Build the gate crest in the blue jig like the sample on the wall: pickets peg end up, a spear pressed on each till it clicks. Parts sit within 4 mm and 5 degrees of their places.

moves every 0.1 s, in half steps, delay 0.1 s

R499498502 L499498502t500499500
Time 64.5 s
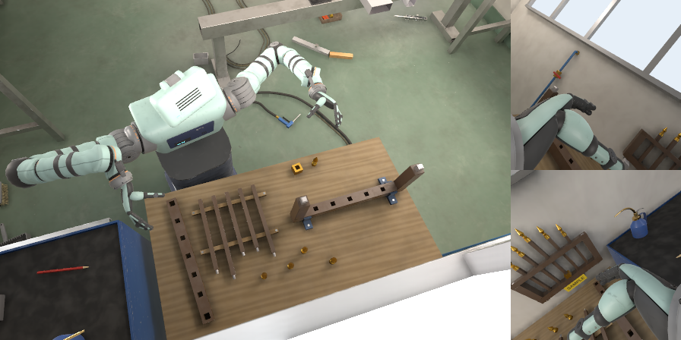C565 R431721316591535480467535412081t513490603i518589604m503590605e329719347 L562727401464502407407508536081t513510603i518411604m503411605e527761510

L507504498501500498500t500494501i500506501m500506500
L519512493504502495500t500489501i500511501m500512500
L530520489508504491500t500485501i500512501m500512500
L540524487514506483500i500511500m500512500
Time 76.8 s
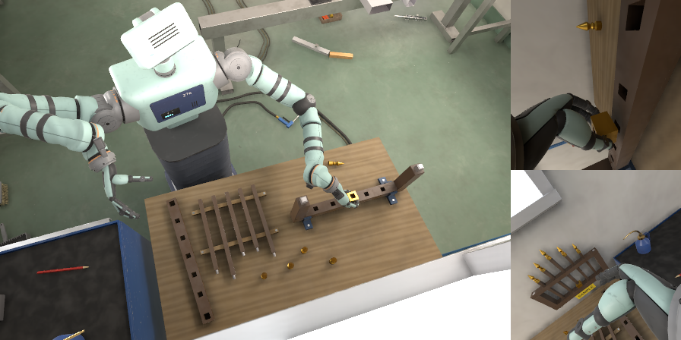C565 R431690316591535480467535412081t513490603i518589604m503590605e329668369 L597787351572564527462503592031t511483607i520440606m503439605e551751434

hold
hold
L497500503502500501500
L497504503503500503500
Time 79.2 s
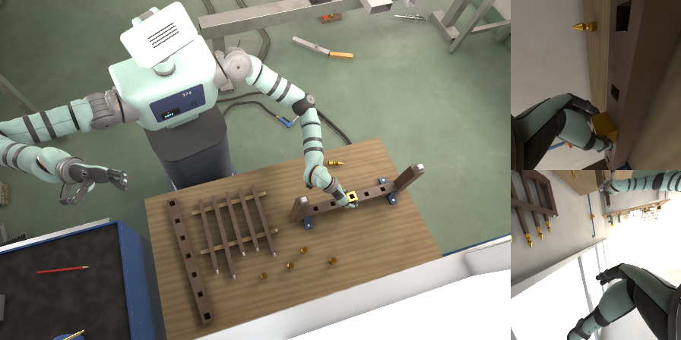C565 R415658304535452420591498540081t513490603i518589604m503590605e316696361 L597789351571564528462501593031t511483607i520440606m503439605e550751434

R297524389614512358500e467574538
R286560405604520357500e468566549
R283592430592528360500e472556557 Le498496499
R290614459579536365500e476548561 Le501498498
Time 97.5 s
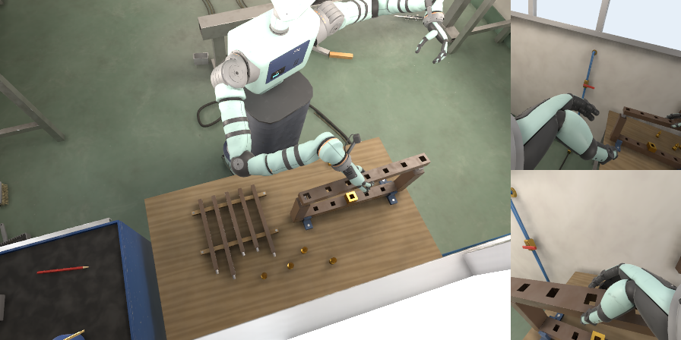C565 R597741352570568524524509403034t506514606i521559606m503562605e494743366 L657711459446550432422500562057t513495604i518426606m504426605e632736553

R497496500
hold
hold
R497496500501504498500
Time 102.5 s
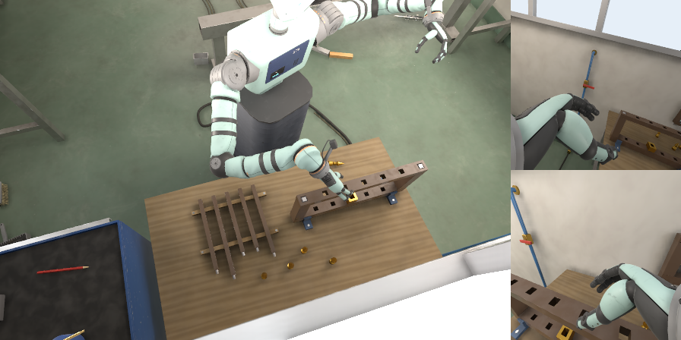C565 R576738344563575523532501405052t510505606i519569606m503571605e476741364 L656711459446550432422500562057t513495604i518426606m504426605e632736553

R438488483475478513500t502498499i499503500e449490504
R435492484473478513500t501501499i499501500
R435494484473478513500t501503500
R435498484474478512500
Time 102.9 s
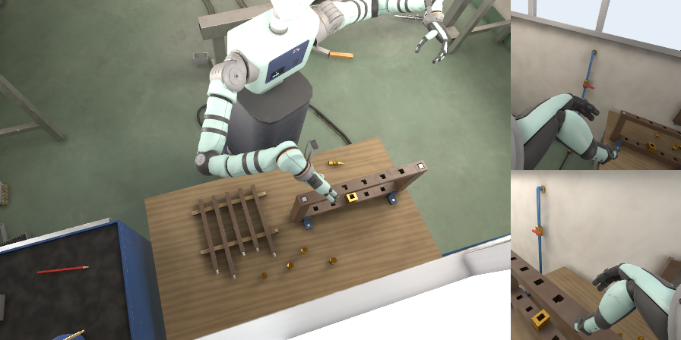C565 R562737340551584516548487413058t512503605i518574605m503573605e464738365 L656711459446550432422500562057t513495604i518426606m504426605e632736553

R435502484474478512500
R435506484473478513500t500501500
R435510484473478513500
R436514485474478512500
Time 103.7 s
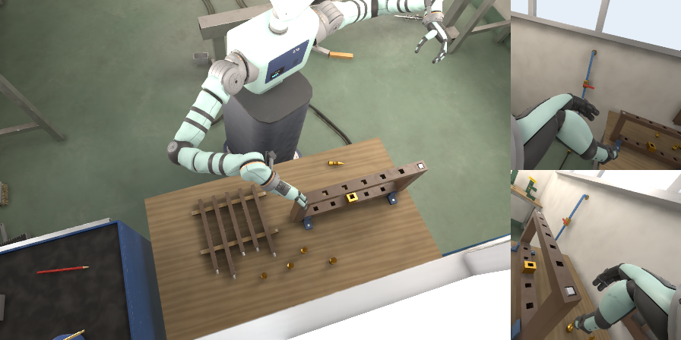C565 R534743332533594493577469444056t513505605i518573605m503574605e440737374 L656711459446550432422500562057t513495604i518426606m504426605e632736553

R454532486474478515500e475516523
R455534488474478515500
R458538488474478515500
R459540489473478516500
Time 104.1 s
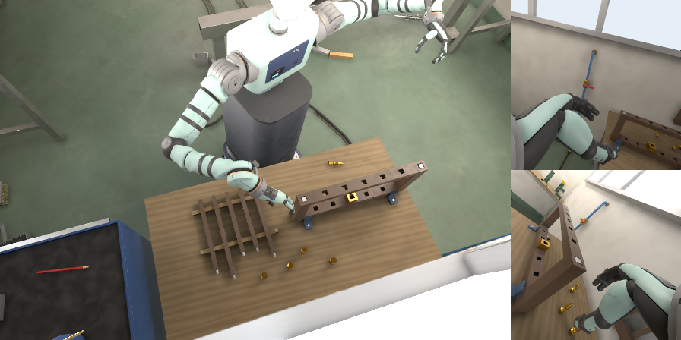C565 R524751329525595479588469465056t513505605i518573605m503574605e434740380 L656711459446550432422500562057t513495604i518426606m504426605e632736553

R462542489473478513500
R462544489474478515500
R465546488474478515500
R467550490473478513500
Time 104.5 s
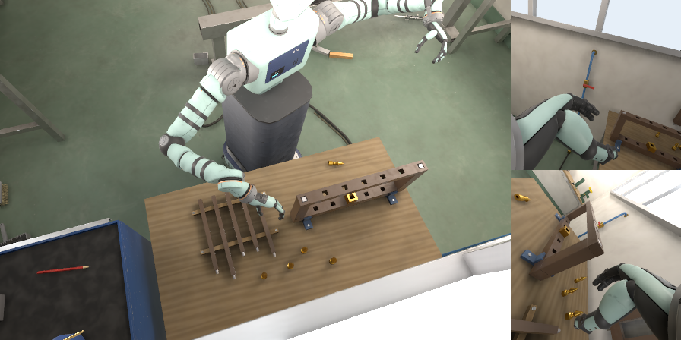C565 R516761325519591464596474486056t513505605i518573605m503574605e430745385 L656711459446550432422500562057t513495604i518426606m504426605e632736553

R468550491471478515500
R468552491471480515500e498534527
R470554492473480513500e502536528
R470556492473478513500e502534528
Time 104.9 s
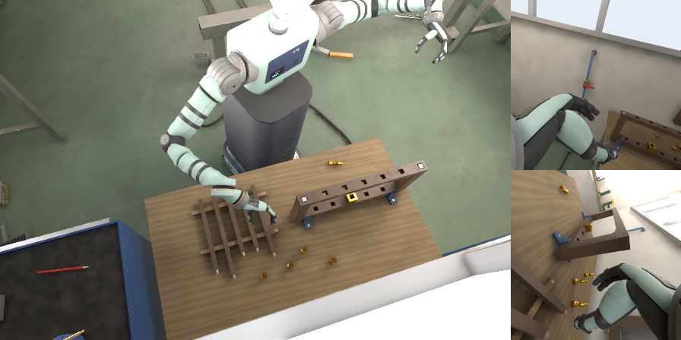C565 R509773323517584448598484506056t513505605i518573605m503574605e429752391 L656711459446550432422500562057t513495604i518426606m504426605e632736553

R471558491473478513500e505534525
R474560488475482513500
R481558486477484512500
R489546485483488507500
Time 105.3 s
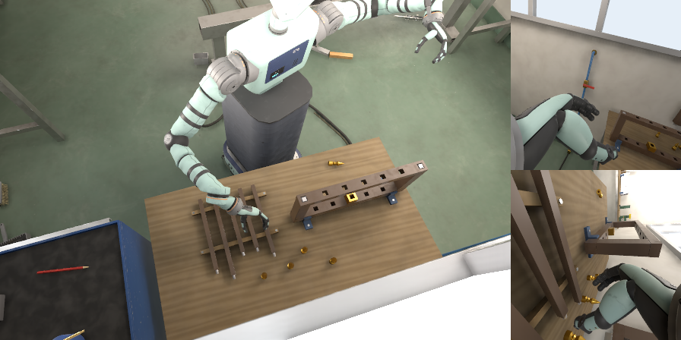C565 R503786320519574436597496523056t513505605i518573605m503574605e430759397 L656711459446550432422500562057t513495604i518426606m504426605e632736553

R493534486490492505500
R497516492
hold
R499498502
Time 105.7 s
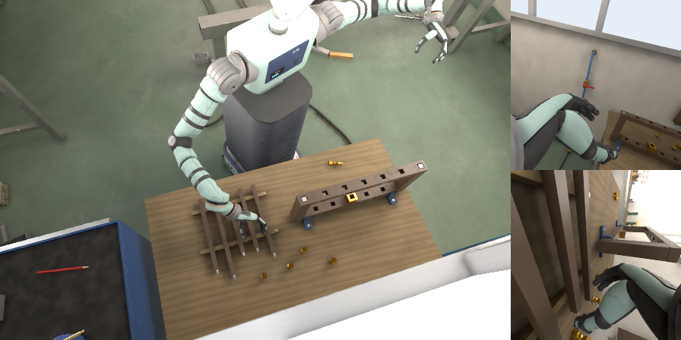C565 R502793317520571432596501529056t513505605i518573605m503574605e432763398 L656711459446550432422500562057t513495604i518426606m504426605e632736553

hold
hold
hold
R502496501
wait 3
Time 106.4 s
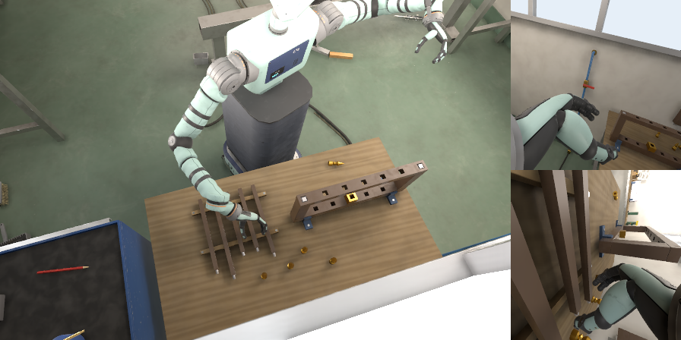C565 R503793317520571432596501529056t513505605i518573605m503574605e432763398 L656711459446550432422500562057t513495604i518426606m504426605e632736553

R501508493498500499500t500505500i500494500m500494500
R505518485t500510500i500489500m500489500
R506526481t500511500i500488500m500488500
R507528477t500509500i500495500m500495500
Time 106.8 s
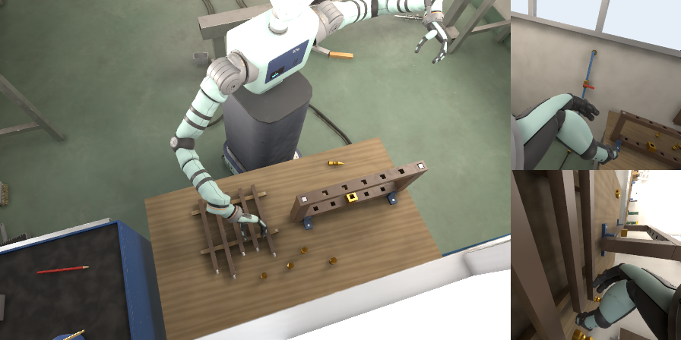C565 R503796315520571432596500529043t513511605i518566605m503566605e434764398 L656711459446550432422500562057t513495604i518426606m504426605e632736553

R505522478t500503500i500497500m500496500
R503516484t500499500m500499500
R501508493t500503499i500496499m500497499
Rt500502500i500499500m500499500
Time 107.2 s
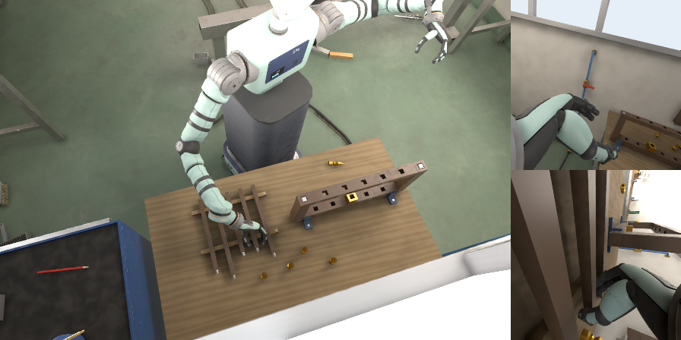C565 R505801310520570432596500529033t513516605i518561605m503561605e439767395 L656711458446550432422500562057t513495604i518426606m504426605e632736553

Rt500505500i500498500m500498500
Rt500501500i500501500m500501500
Rt500506500i500497500m500496500
Rt500508500i501495500m500494499
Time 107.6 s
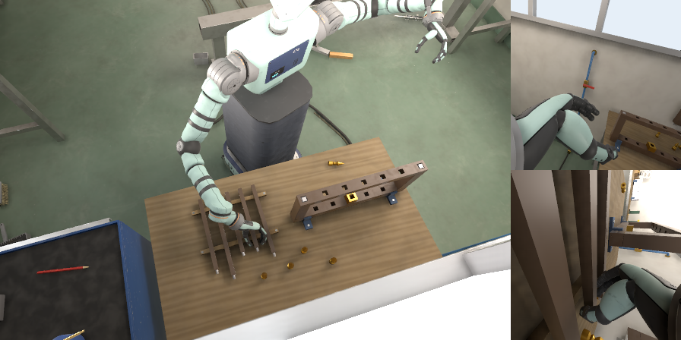C565 R505801310520570432596500529028t513519605i518560605m503560605e440767395 L656711459446550432422500562057t513495604i518426606m504426605e632736553

Rt500508500i501494499m500493498
Rt501508499i500493498m500493497
Rt501509498i500493498m500493497
Rt501510498
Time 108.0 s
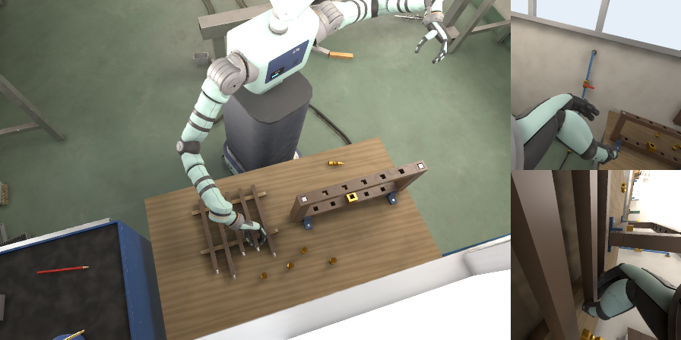C565 R505801310520570432596500529013t513527605i519553604m503553603e440767395 L656711459446550432422500562057t513495604i518426606m504426605e632736553

Rt501511497i500495499m501494497
Rt500511497i499494498m501494497
Rt499511497
hold
Rt499512497
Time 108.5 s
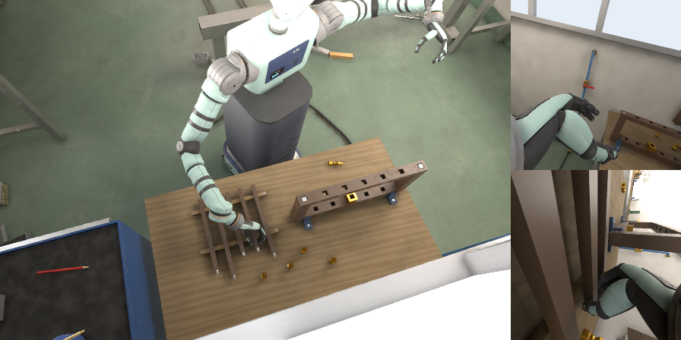C565 R505801310520570432596500528011t513528605i518552604m504551602e440767395 L656711459446550432422500562057t513495604i518426606m504426605e632736553

hold
hold
R498478499
R498458499
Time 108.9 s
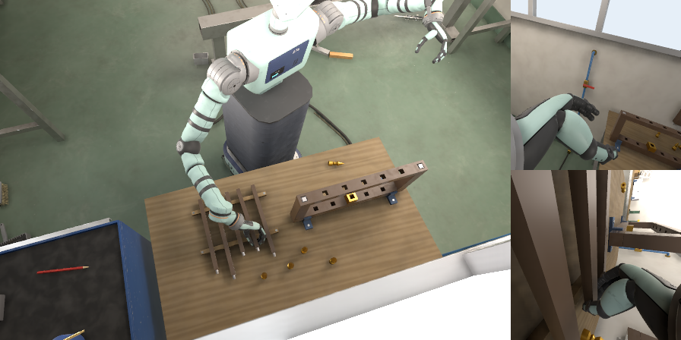C565 R505801310520571432596500528011t513528605i518552604m504551602e440767395 L656711459446550432422500562057t513495604i518426606m504426605e632736553

R499436502
R498420506501500498500
R497414513
R493414520e470464495
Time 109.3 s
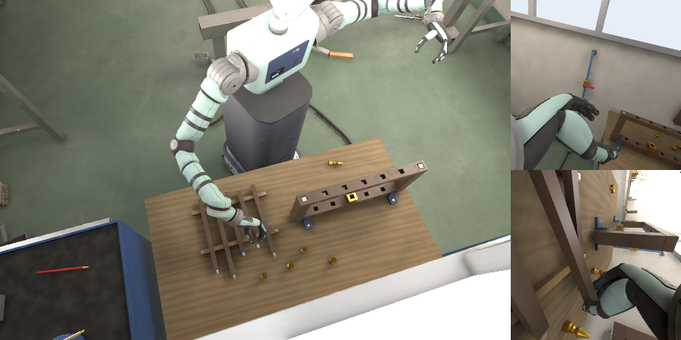C565 R504786311520571432596500528011t512527605i518552604m504551602e435761393 L656711459446550432422500562057t513495604i518426606m504426605e632736553

R491414529e467464501
R487418536
R485424545
R487428552
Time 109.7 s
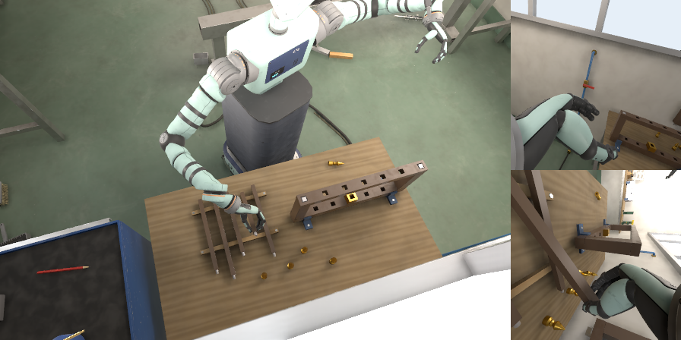C565 R502768318520571432596500528011t512527605i518552604m504551602e428752393 L656711459446550432422500562057t513495604i518426606m504426605e632736553

R502422544497494503500
R522416532496486507500
R544414522495480512500
R558414516495478512500
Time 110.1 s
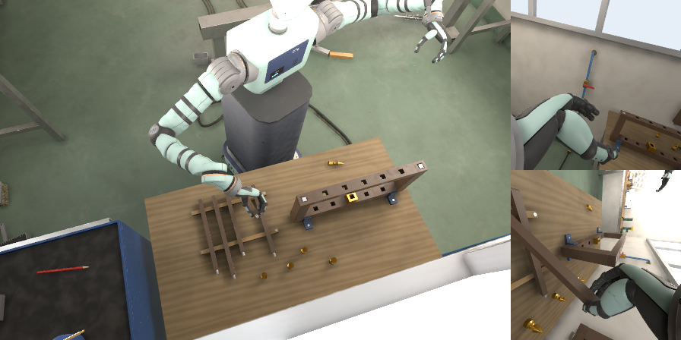C565 R505751326522570432594504534011t512527605i518552604m504551602e422741392 L656711459446550432422500562057t513495604i518426606m504426605e632736553

R565414514492480509500
R568418516492482506500e543446447
R571422519493484502500
R575426520491486498500
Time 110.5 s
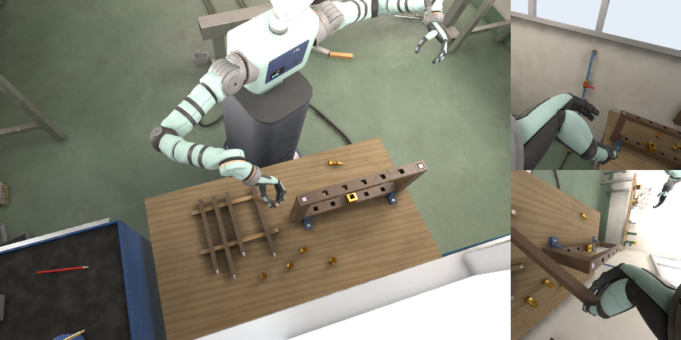C565 R520734329526568432587513547011t512527605i518552604m504551602e428726380 L656711458446550432422500562057t513495604i518426606m504426605e632736553

R580430521491490495500
R582434521492494491500
R585438523492496488500
R586440526490496487500
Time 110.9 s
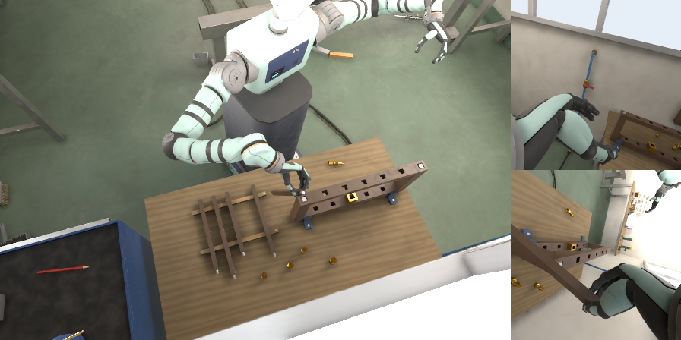C565 R538719333533563429585513551011t512527605i518552604m504551602e441719370 L656711459446550432422500562057t513495604i518426606m504426605e632736553

R589444529490498484500
R590448530490500484500
R590452533487500484500e590506475
R592454534486500485500e592506479
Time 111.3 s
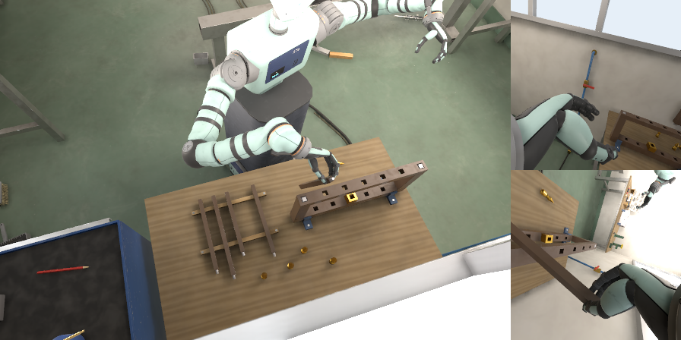C565 R558708339539554425586508551011t512527605i518552604m504551602e458717362 L656711459446550432422500562057t513495604i518426606m504426605e632736553

R592456534486500485500e597502486
R592458537486502485500
R594460538485502484500
R594464538483502486500
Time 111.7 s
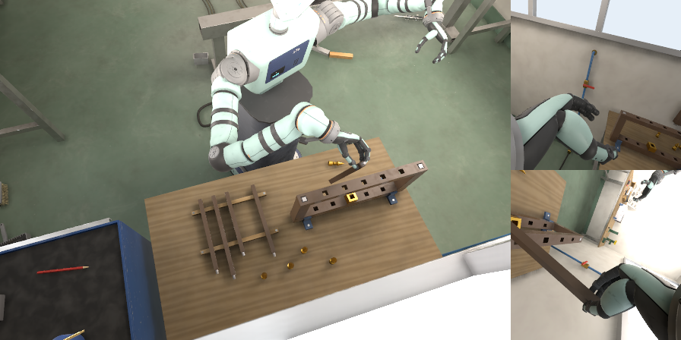C565 R579698346543542420587505549011t512527605i518552604m504551602e478717359 L656711459446550432422500562057t513495604i518426606m504426605e632736553

R594466538482504487500
R596466538482508487500
R598468537482510487500
R598472537481510489500
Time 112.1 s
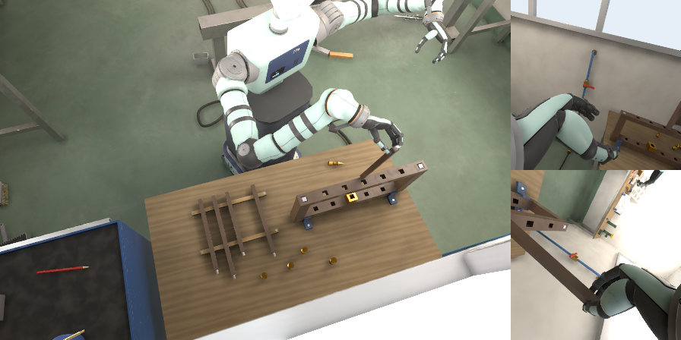C565 R600690353542527413590504544011t512527605i518552604m504551602e500714361 L656711459446550432422500562057t513495604i518426606m504426605e631736553

R599476538481512489500
R598480537481516489500
R592492534479516490500
R582506531481516492500
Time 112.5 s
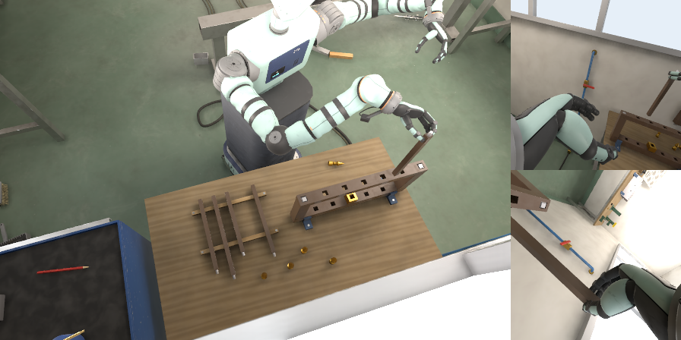C565 R622685360533511406594503533011t512527605i518551604m504551602e522711371 L656711459446550432422500562057t513495604i518426606m504426605e631736553

R554520520487510494500
R526526512493504496500
R507520504497502497500
hold
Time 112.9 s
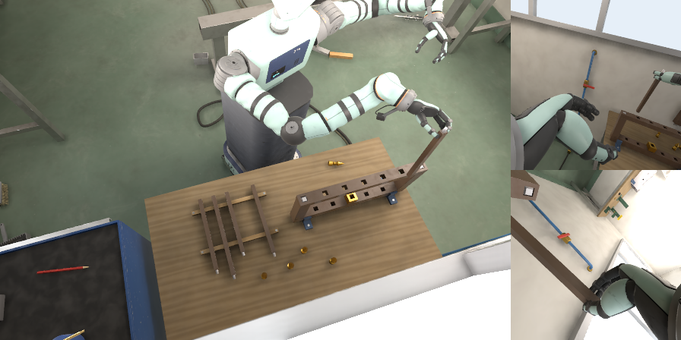C565 R632689363526502404596502526011t512527605i518551604m504551602e533711379 L657711459446550432422500562057t513495604i518426606m504426605e632736553

hold
hold
hold
hold
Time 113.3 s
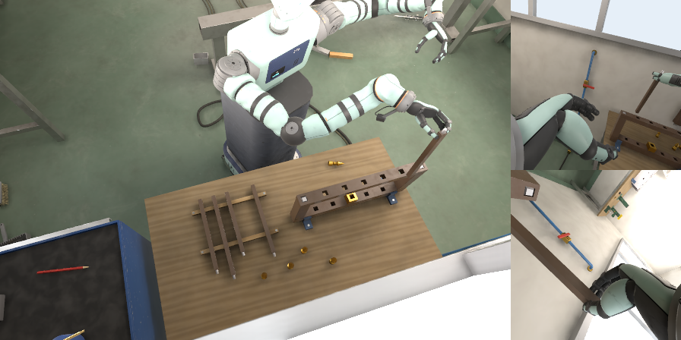C565 R632690363526502404596502526011t512527605i518551604m504551602e533712380 L656711459446550432422500562057t513495604i518426606m504426605e631736553

hold
R493496499
hold
hold
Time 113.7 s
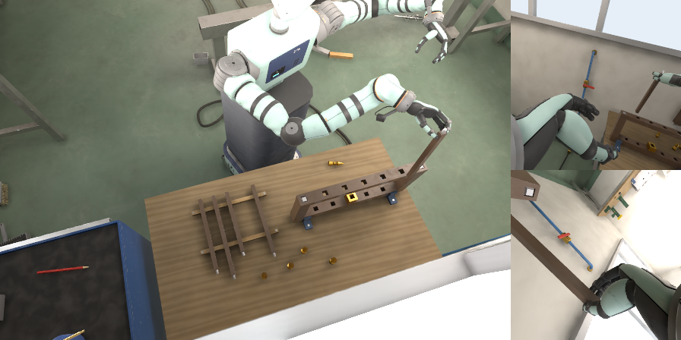C565 R632690363526502404596502527011t512527605i518551604m504551602e533712380 L656711459446550432422500562057t513495604i518426606m504426605e631736553

hold
R496496502504502501500
R497496503509504505500
R497496503510504506500
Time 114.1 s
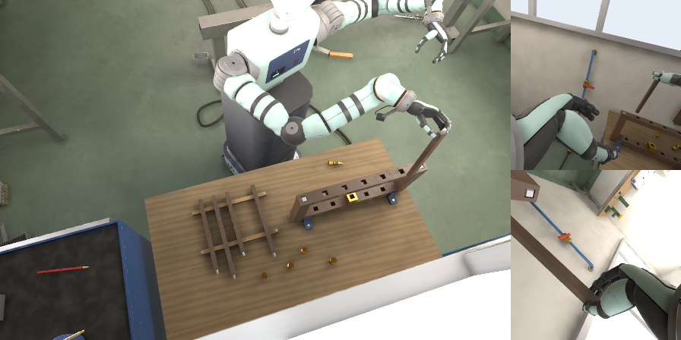C565 R632690363525505403597502526011t512527605i518551604m504551602e533712380 L656711459446550432422500562057t513495604i518426606m504426605e631736553

R496494502512506505500
R493494502512506505500
R495496503509504505500
R496498502506502502500
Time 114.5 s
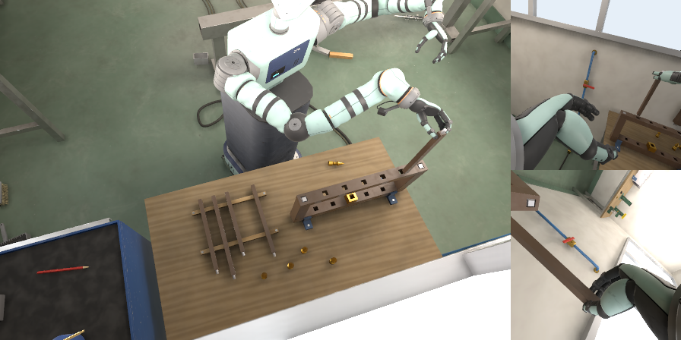C565 R632690364521514403597504522011t512527605i518551604m504551602e536710382 L656711459446550432422500562057t513495604i518426606m504426605e631736553

hold
R497500500
R497502500
R494502500
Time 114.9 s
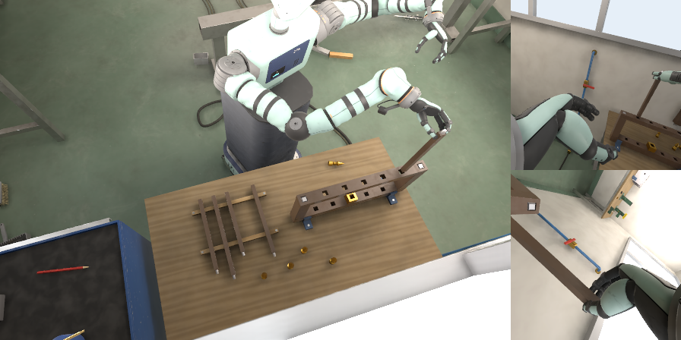C565 R632691364521516403598504522011t512527605i518551604m504551602e536710383 L656711459446550432422500562057t513495604i518426606m504426605e632736553

R494500500
hold
hold
R496500502
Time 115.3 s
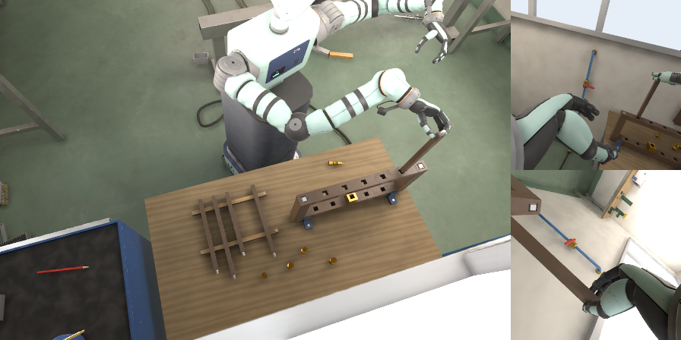C565 R632691364521516403598504522011t512527605i518551604m504551602e536711383 L656711459446550432422500562057t513495604i518426606m504426605e632736553

R494502500
R494506500
R494510500
R494520500
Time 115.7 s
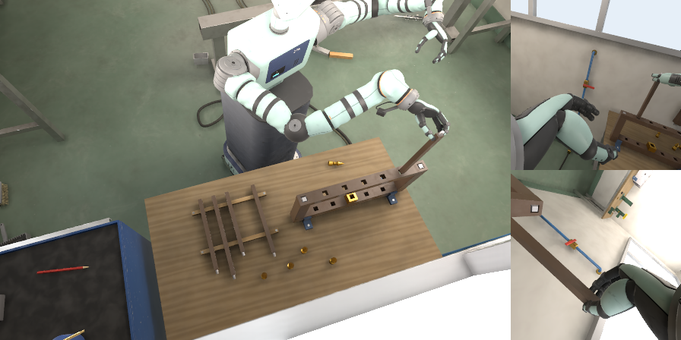C565 R632693364521516403598504522011t512527605i518551604m504551602e536711382 L656711459446550432422500562057t513495604i518426606m504426605e632736553

R497528500
R499544502
R497558503
R497566503
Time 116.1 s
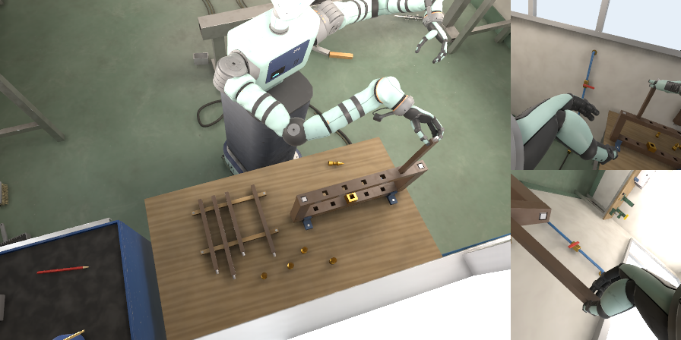C565 R632702364521516403598504522011t512527605i518551604m504551602e535716382 L656711459446550432422500562057t513495604i518426606m504426605e632736553

R497570500
R497578500
R496582502e490540499
R496580502
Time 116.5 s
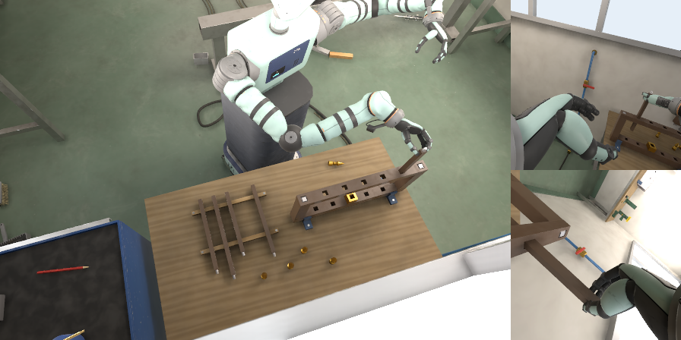C565 R632719364521515403598504522011t512527605i518551604m504551602e533726381 L656711459446550432422500562057t513495604i518426606m504426605e632736553

R497572500
R497556500
R496538502
R496516502
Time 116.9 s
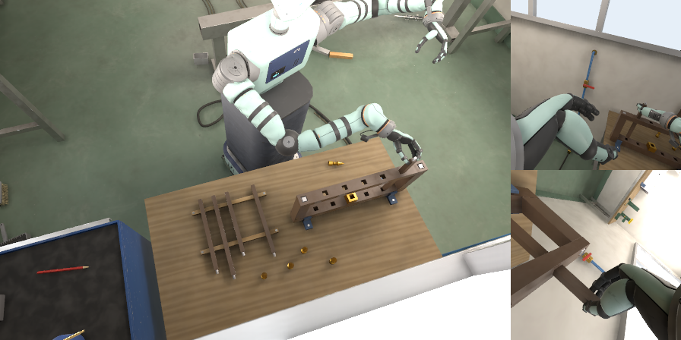C565 R632734364521515403598504522011t512527605i518551604m504551602e531734382 L656711459446550432422500562057t513495604i518426606m504426605e632736553

R497502500
hold
hold
hold
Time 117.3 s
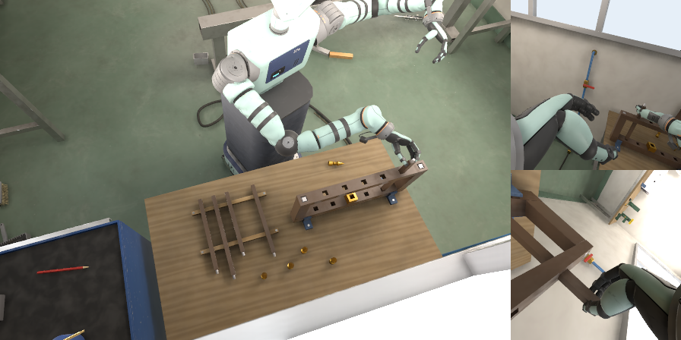C565 R632735364521516403598504522011t512527605i518551604m504551602e530736382 L656711459446550432422500562057t513495604i518426606m504426605e632736553

hold
R496500502
R496506502499500502500
R499510502
R497514500
R497522500
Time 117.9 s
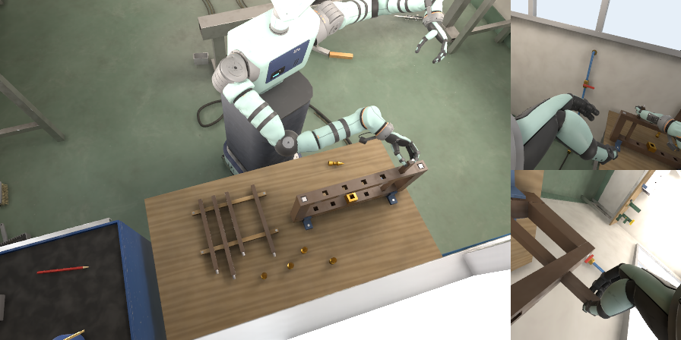C565 R632737364521515403597505522011t512527605i518551604m504551602e530736383 L656711459446550432422500562057t513495604i518426606m504426605e632736553

R497528500
R494526500
R496520502
R497510500
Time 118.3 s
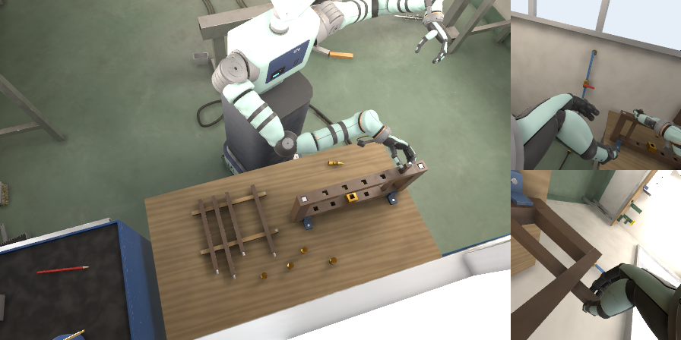C565 R632743364521515403598505522011t512527605i518551604m504551602e530739383 L656711459446550432422500562057t513495604i518426606m504426605e632736553

hold
hold
R496496502t501509498i500496499m500496499
Rt500503499i500499499m500499499
R496496505t500499500i500501500m500501500
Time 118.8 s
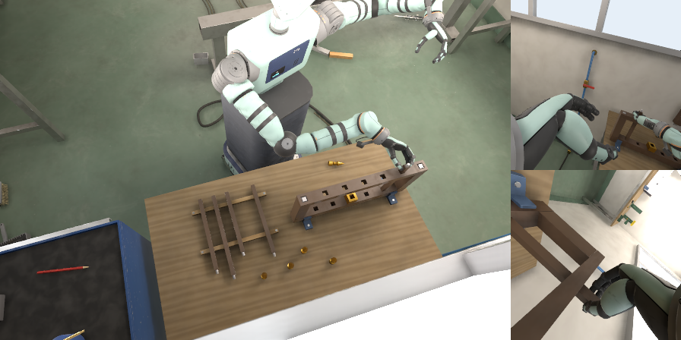C565 R632745364521515403598505522012t512527605i518552604m504551602e529740384 L656711459446550432422500562057t513495604i518426606m504426605e632736553

R495496509t500499500
R493492518t500499500i500502500m500502500
R490488531t500498499i500503500m500503500
R477488551502500501500t500493499i500507501m500506501e500510506
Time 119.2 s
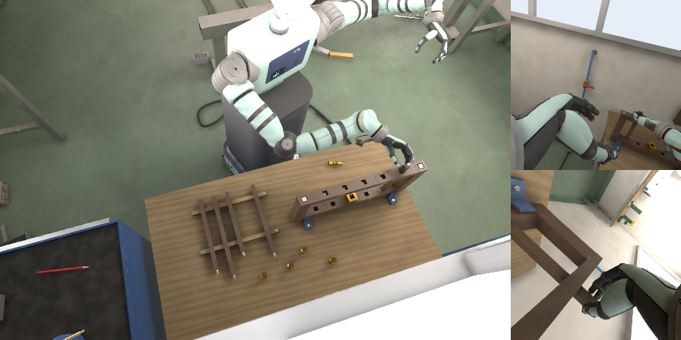C565 R631744367521515403598505522016t512525606i518553604m504553602e529741384 L656711459446550432422500562057t513495604i518426606m504426605e632736553

R459492560505502504500t501492499i500507501m500508502
R433506538513504509500m500506502
R408520508521504513500t501497500m500502502
R397528485522504514500i499500501m500500501
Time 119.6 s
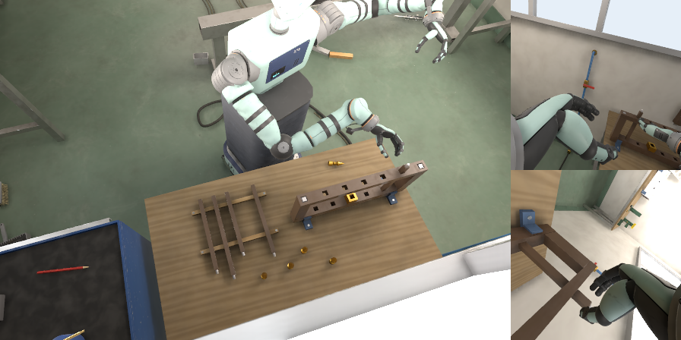C565 R621745376519523405597508521030t512518604i518560605m504560604e527746384 L657711459446550432422500562057t513495604i518426606m504426605e632736553

R396530474525506514500m500500501
R397530469526504512500t500501500e426536479
R397528467526502512500e419526475
R397526464528502511500
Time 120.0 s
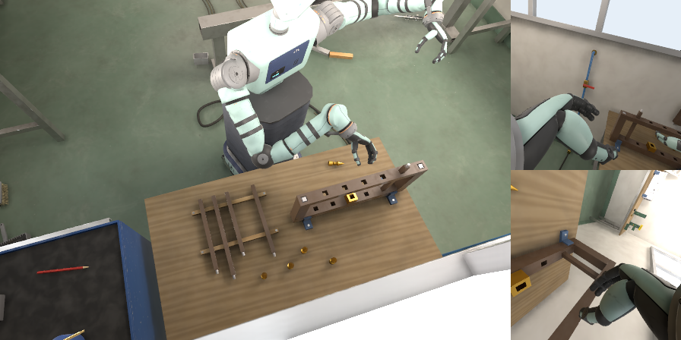C565 R598752371514542411597513522030t512517605i517560605m504561605e511756380 L656711459446550432422500562057t513495604i518426606m504426605e632736553

R397524464528500508500
R397524464526500507500
R397524464526498507500
R397526464525498505500
